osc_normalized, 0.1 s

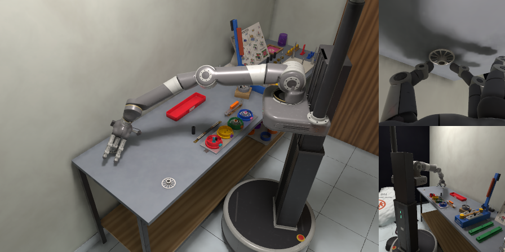R 932 149 837, 49 12 -86, -21 98 1, 38, tips 0 -32 175, 30 122 160, 0 30 178, -30 124 157. Base. Camera 299 1282 1949, 14 -77 -62, -98 -18 0

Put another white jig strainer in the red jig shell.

[0.003, 0.003, -0.008, 0.000, 0.000, 0.000, 0.59, 0.000, 0.007, 0.000, 0.000, 0.000, 0.000, 0.000, -0.006, 0.000, 0.000, 0.000, 0.000, 0.000, 0.000, 0.000]
